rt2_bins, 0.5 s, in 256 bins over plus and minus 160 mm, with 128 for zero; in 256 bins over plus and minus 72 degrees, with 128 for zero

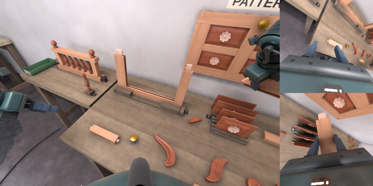R 454 -430 246, 25 -54 -81, 16 -80 58, 47. L 392 321 176, 44 -43 -79, -26 -90 35, 58. Base. Head 0 42. Camera 113 0 504, 74 0 -67, 0 -100 0

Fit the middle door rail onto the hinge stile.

0 165 194 150 114 155 189 168 128 128 128 128 128 128 121 128 128 128 128 128
